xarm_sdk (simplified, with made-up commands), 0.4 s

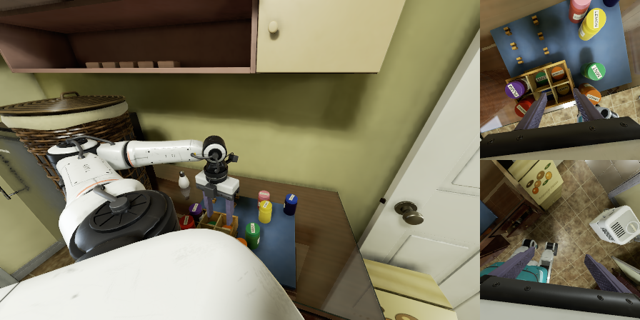R 303 -218 392, 0 0 -100, 0 -100 0, 128. L 208 468 141, -1 1 -100, 63 -77 -1, 68. Base. Head 65 29. Camera 108 83 582, 37 79 -48, 91 -42 0
right.set_servo_cartesian([303.1, -218.2, 392.4, 179.9, -0.1, 0.0])
right.set_gripper_position(850)
left.set_servo_cartesian([208.3, 467.7, 140.8, -179.5, 0.1, 39.2])
left.set_gripper_position(449)
base.move(0.0, 0.0, 0.0)
head.move(65.2, 28.9)

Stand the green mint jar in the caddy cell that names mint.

right.set_servo_cartesian([303.2, -218.3, 392.2, 180.0, 0.0, 0.0])
left.set_servo_cartesian([284.8, 422.0, 137.2, -180.0, -0.2, 51.5])
head.move(65.0, 28.9)
